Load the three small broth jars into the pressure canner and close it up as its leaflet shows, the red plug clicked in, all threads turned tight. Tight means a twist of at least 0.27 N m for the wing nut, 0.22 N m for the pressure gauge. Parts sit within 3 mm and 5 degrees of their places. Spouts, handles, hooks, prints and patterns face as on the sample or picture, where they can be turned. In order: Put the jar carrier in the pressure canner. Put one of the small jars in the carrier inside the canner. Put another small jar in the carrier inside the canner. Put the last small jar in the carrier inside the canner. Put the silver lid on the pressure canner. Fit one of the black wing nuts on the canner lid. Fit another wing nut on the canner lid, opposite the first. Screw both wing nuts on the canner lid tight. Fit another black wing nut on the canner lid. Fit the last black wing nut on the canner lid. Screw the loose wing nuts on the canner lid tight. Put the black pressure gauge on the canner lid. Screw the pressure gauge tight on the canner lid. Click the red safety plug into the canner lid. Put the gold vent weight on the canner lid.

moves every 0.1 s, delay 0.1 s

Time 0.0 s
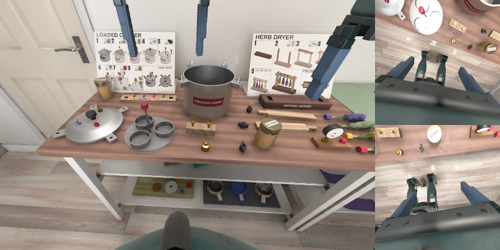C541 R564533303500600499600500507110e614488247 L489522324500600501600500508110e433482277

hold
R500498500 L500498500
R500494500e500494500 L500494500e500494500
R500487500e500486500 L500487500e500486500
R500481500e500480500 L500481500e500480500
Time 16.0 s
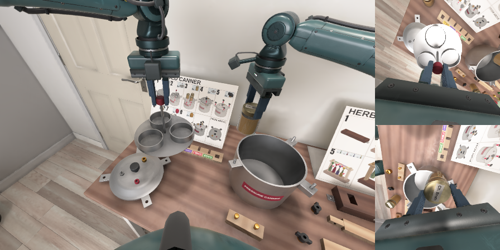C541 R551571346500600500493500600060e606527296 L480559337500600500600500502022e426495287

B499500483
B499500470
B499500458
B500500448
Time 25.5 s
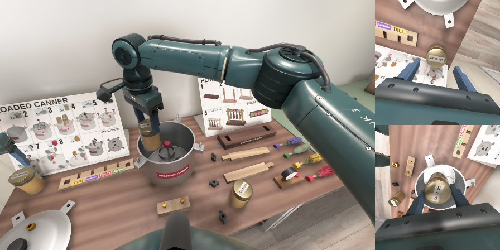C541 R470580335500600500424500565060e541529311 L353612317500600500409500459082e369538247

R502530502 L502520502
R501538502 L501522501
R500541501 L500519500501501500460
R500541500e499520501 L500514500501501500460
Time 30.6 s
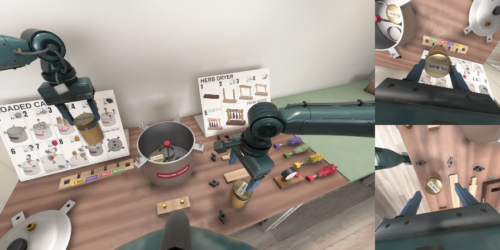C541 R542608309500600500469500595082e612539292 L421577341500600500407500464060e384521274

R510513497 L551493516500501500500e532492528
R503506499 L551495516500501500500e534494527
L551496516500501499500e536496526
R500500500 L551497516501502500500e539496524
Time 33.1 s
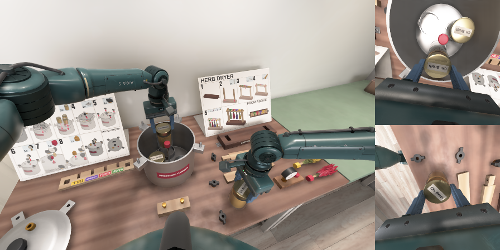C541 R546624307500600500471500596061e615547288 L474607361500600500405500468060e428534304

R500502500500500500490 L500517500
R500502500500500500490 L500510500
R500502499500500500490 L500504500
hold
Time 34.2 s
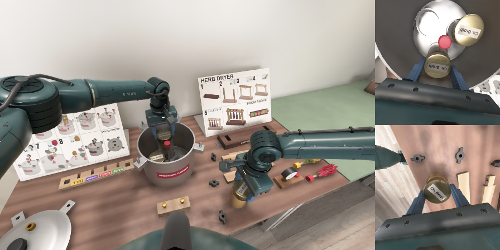C541 R546624308500600500471500596060e615547289 L474614361500600500405500468060e429539304

L501507501
L501509500
L500510500
L500510500
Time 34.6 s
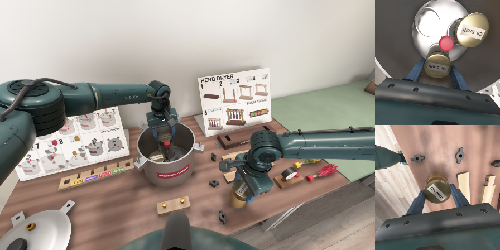C541 R546624307500600500471500596060e615547289 L474617361500600500405500468060e430540305

L500508500
L500506500
L500504500
hold
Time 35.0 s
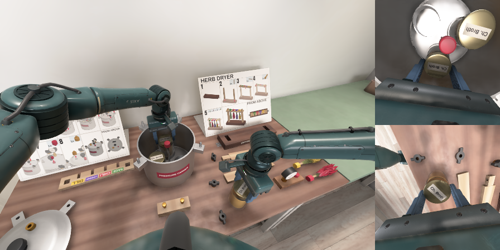C541 R546624307500600500471500596060e615547289 L474621361500600501405500468060e431543305

hold
L501502500500500500518
hold
L500501500
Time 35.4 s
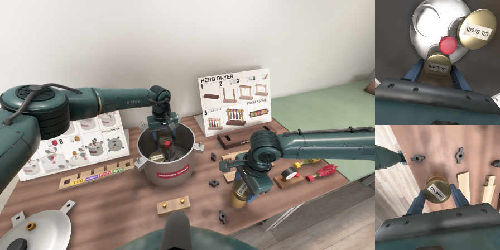C541 R546624308500600500471500596060e615547289 L474621361499600500405500468069e431543305

hold
R500498500 L500495500
R500490500 L500487500
R499476501500501500500e501485500 L499473499
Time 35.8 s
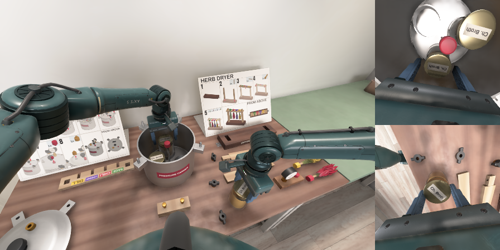C541 R546624307500600500471500596060e615547289 L474620361499600501405500468078e431543305

R497461502e500479501 L497458497
R493449504500502500500 L491448493500499500474
R489446506500503500500 L484449485499498500500e475465490
R484445511500504500500 L474458476499496500500
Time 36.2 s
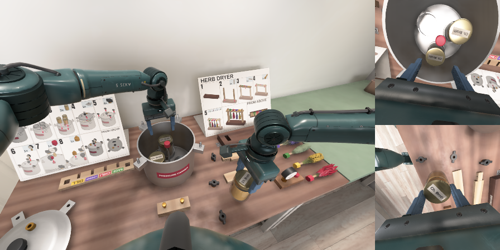C541 R544607309500600500473500596060e615540289 L472602358500600501406500467070e426534303

R480448514500505500500 L465474467500495500500
R475452517500507500500 L458491462500494500500
R470455520501508500500 L455503459499493500500
R466460524501509500500 L453512457499493501500
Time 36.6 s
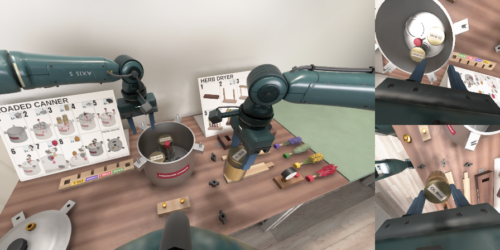C541 R535586315500600500482500598060e609531294 L458593344500600501408500460052e408523295

R463466526500510500500e463479521 L453517456499493501500
R460472528500511500500e457481521 L453518456499493500500
R457480530501512500500e455486519 L454517457500493500500
R455489532501512501500e452491518 L454517457500493500500
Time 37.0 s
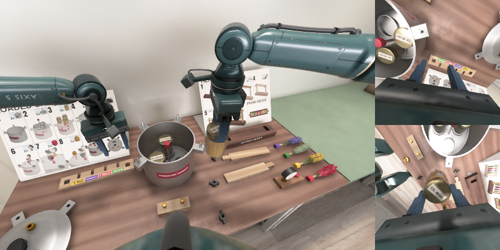C541 R519573326501600500497500600060e593523303 L439600325500600500413500451052e388524280

R455499532501512500500 L454517457499494501500
R458508530501512500500 L454517457499494501500
R463516526501511500500 L455517457499493500500
R472520520500508501500 L454517456500493500500
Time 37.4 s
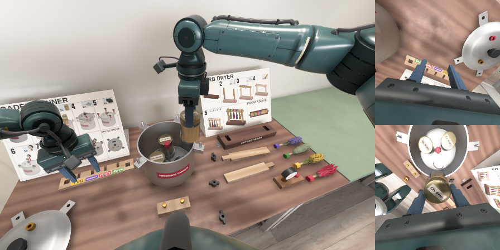C541 R501573338501600500514500599060e572521310 L421607307500600500418500443052e373530258

R483519513500505501500 L454516456500493501500
R493513506501502500500 L455516456499493501500
R499506502 L455517455499493500500e500526430
L456516457499494500500e507519434
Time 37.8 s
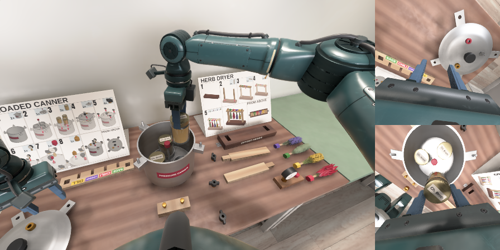C541 R494580343500600500520500598060e562525312 L402614289500600500424500435052e366542228

L457515459500494501500
L465512468500495501500
L475510476500496500500
L486505486
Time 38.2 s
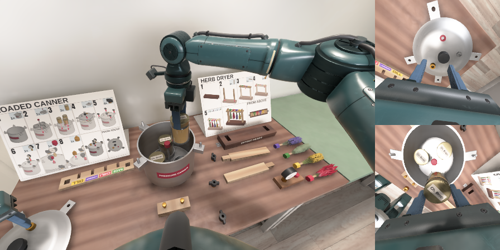C541 R494580343500600501520499598060e562526312 L387620273500600500430500429052e371549203

L494502494
hold
hold
hold
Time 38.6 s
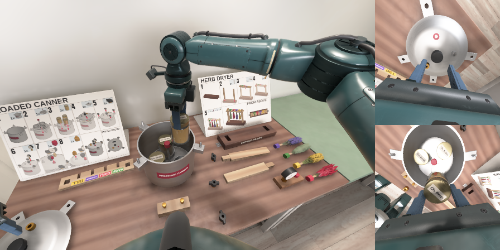C541 R494580343500600500520499598060e562526312 L384620270500600500430500428052e373549198

R500504500500499500500 L501505500
R500510501500498500500 L503510500
R501521501 L503516500499499501500
R501531501500498500500e501512502 L503520499
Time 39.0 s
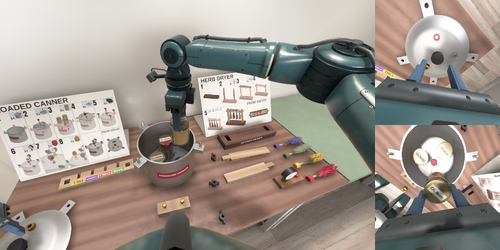C541 R494583343500600501519499598060e562527312 L385623270500600500430500428052e372549199

R501539501 L502521499
R500542500 L501520500501500500460
R500541499 L500515500501500500460e497494510
R500537500 L501510500500500500460e496491509
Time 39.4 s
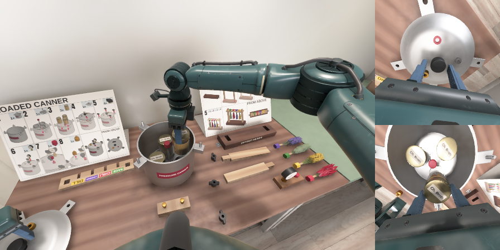C541 R494600343500600500517499599060e562534313 L386632270499600500431499428046e371548203

R500532500 L500505500500500500460
R500526500 L501502500500500499464
R500518500
R500510500
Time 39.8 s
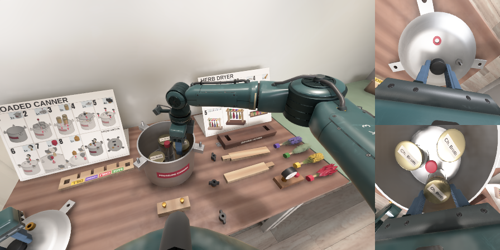C541 R494612343500600501517499599060e561541314 L385633270499600499431499428035e370545205

R500504500
hold
hold
hold
R500501500 L502494501
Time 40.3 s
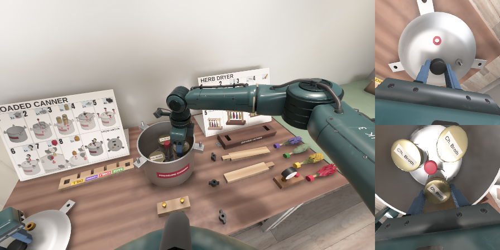C541 R494614343500600501517499599060e561543314 L385633270499600499431499428035e370545205

R499503500 L504484504500498500500
R500507500e498500500 L510466510500495500500
R502509499 L517448518501492500500e500503503
R503511499 L525433526502490500500
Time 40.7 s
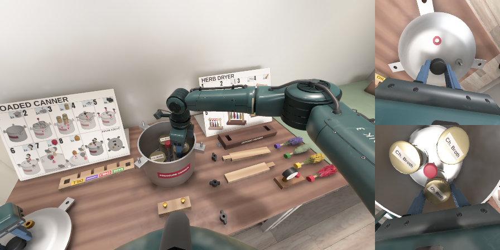C541 R495617343501600500517499598060e562544313 L388627272500600498435498424035e371545205

R501512499 L528439528502487500500
R501509499 L523456525502489500500
R501506499 L517474517502493500500
R501502499 L509482509501497501500
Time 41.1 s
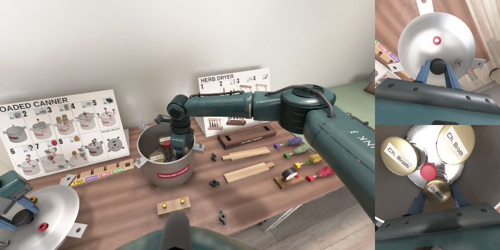C541 R494622343501600500517500598060e561546313 L397610281500600498449499414035e368545213

hold
L501489500500500500500
hold
R502501499500500500519
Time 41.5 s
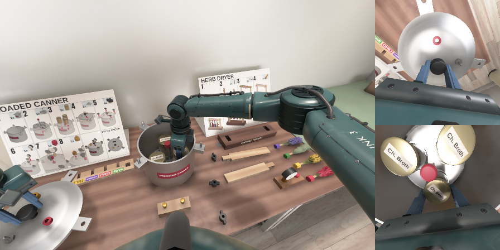C541 R494622343500600500517500598060e561546313 L398609283500600499450499413035e368544216

hold
hold
hold
R501498499
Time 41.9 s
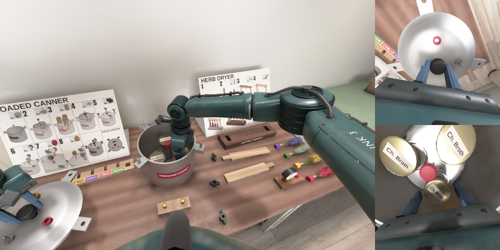C541 R495622343501600500517500598079e561547313 L398609283500600499450499413035e368544216

R501491499
R501480499
R502464499
R502451497500499501460e506472500
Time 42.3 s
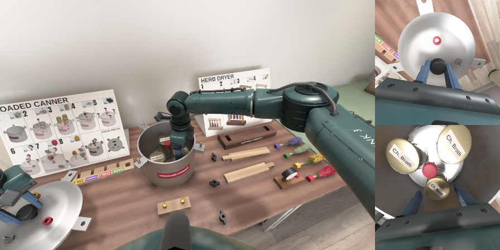C541 R494617343501600500517500599079e561545313 L398609283500600499450499413035e368544216

R503445489500494501500
R505447480500487500500
R509461465500478500500
R512476453500470500500
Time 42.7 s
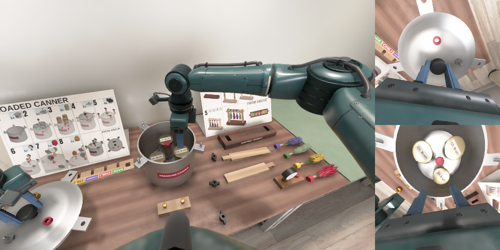C541 R496595338500600501504499600055e566533313 L398609283500600499450499413035e368544216

R514493445500464500500e523493495
R514506441499461499500e519499496
R514520443499463499500e513508498
R512531451499468500500e509514499
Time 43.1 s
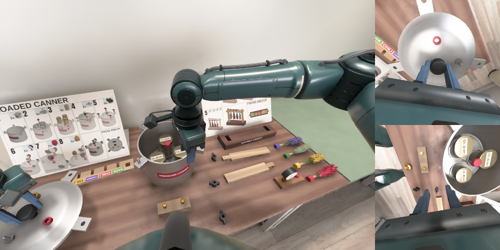C541 R501593315500600501455500589039e575530311 L398609283500600499450499413035e368544216

R510542463499476500500
R507545476499485500500
R503537488500493500500
R502527494500497500500
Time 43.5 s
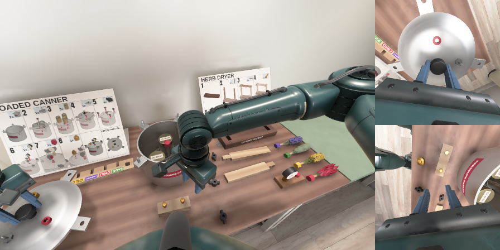C541 R504609302500600500430500571039e577536311 L398608283500600499450499413035e368544216

R501513498
hold
hold
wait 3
R503499499
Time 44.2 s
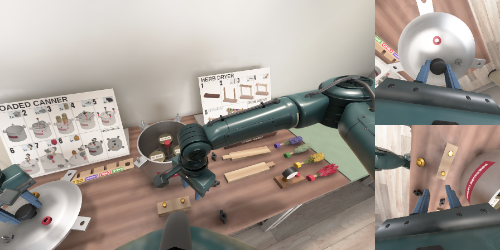C541 R504614301501600500429501570039e576541311 L398608283500600499450499413035e368544216

hold
hold
hold
B500499499
B502495489
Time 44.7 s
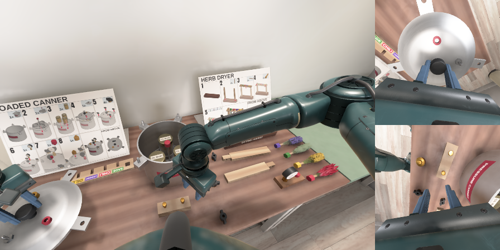C541 R505614301501600500429500570039e577541311 L398608283500600499450499413035e368544216

R502499499 B504488472
B506480455
R504500501500500501500 B507476447
B507478451
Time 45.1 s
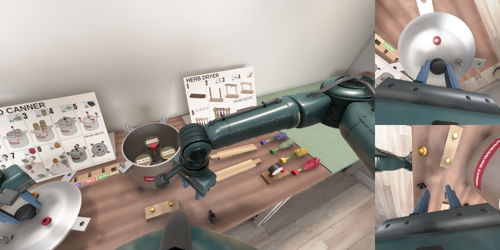C541 R505614301501600500429501570039e574540312 L398608283500600499450499413035e367544213

B506484465
B503493484
hold
hold
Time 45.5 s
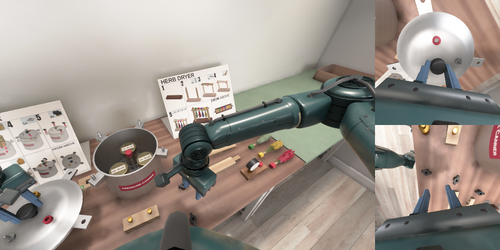C541 R504614301500600500429500570039e577540311 L398608283500600499450499413035e367544216

hold
hold
hold
hold
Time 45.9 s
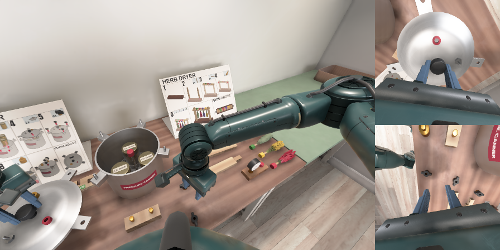C541 R505614301500600500429500570039e577540311 L398608283500600499450499413035e368544216

hold
R502503496500493500500 L502481499
R503509493500484500500 L502470500
R504516487500472500500 L504454502
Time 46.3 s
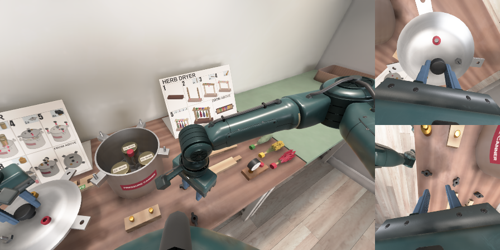C541 R505615300501600500424501565039e577541311 L398606283500600498450499413035e368544216

R505521482500462500500 L507443506
R506524480500457501500 L515440514
R506524482500458501500e496505501 L523445523
R504519486500467500500e494502502 L533456533
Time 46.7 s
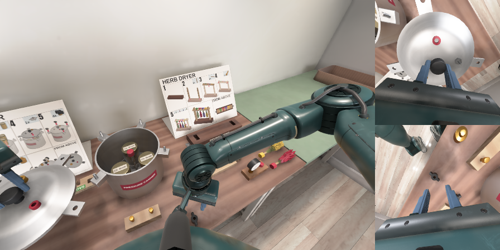C541 R507624294500600500401500516039e576545312 L402588286500600498450498413035e367543221

R503511490500478500500e495503501 L539468540e504477558
R502505494500489500500 L544479544e512474564
L545484545e518477563
L547487545e524480562
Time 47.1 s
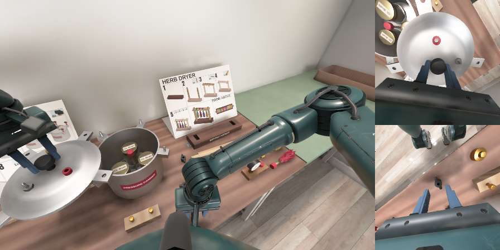C541 R507629290500600500401500488039e574546312 L417580303499600498451498413035e369534244

L546486546e529482558
L546486545e533485554
L545487544e537487550
L541492540e536491542
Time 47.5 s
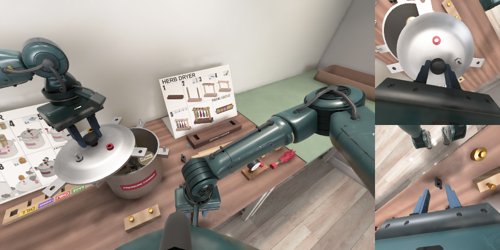C541 R507628290500600500401500489039e574546312 L435579322499600498450498413035e380528269

L534498533e531497533
L521501521e520500520
L511500511e512500511
L504495504e505499504
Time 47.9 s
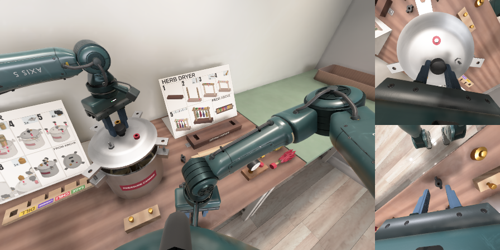C541 R507629290500600500401500489039e573546311 L446583334499600498450498413035e392528283

Le502497501
Le500495499
hold
hold
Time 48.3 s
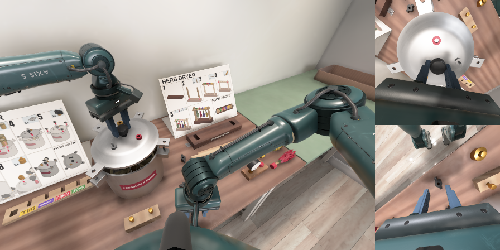C541 R507628290500600500401500489039e574546312 L447584335499600498450498413035e393528285

hold
L501486499
R500500498 L501484499
R500500497 L502484498
L502485499e501496500
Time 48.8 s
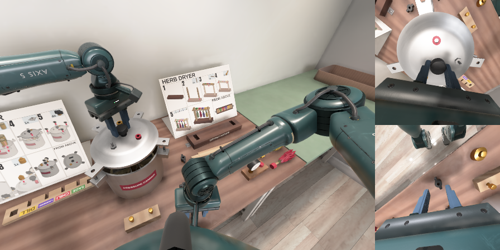C541 R507629290500600500401500489039e574546312 L447584335499600498450498413035e393528285

Le501496500
Le501496500
Le500495499
Le500495499
Le500496499
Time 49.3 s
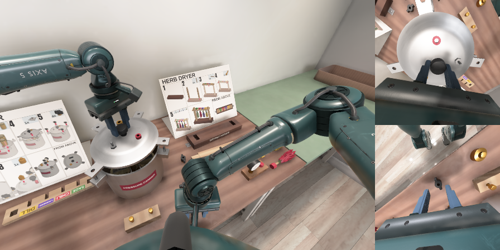C541 R507629290500600500401500489039e573546312 L447584335499600498450498413035e393528285

R500502499 L501488498500500500500e501497500
R500506499 L501489498499501500500e502497501
R500512500 L501491498498501500500e503497502
R500517500 L501494498498501501500e503497502
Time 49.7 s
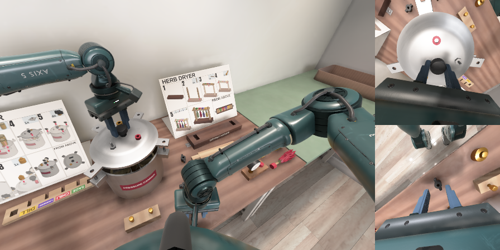C541 R507631290500600500401500489039e573547312 L447584335498600497450496414035e394529285

R500520499 L501496498499501501500e502497501
R500518499501499501461 L501496498e501497500
R500515499 L502494499e501497500
R500510499 L502492499e500499500
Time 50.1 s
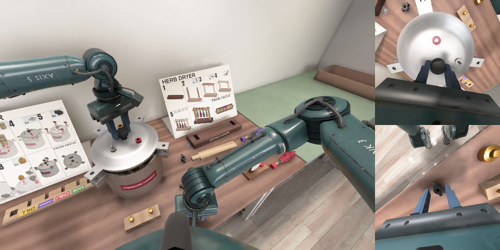C541 R507638290500600500401500488033e572552311 L446587334497600495449494414035e394529286

R501505498 Le500499500
R501502498 L501488499e501496500
Le501496500
Le501495500
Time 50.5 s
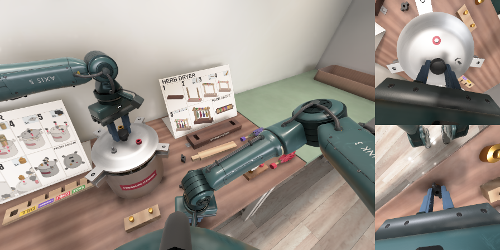C541 R506640290499600500401500488020e571553311 L446588334497600495449494414035e394530286

Le501495500
Le501496500
Le501496500
Le501495500
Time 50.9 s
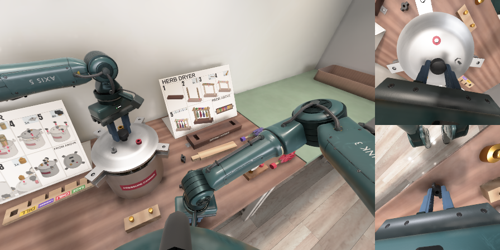C541 R506640290499600500401500488020e571553311 L446588334497600495449494414035e394530286

L502489499e501495500
L502492499e501497500
L501494499e500500500
L501495500e501500501
L501495500500500500500e501499501
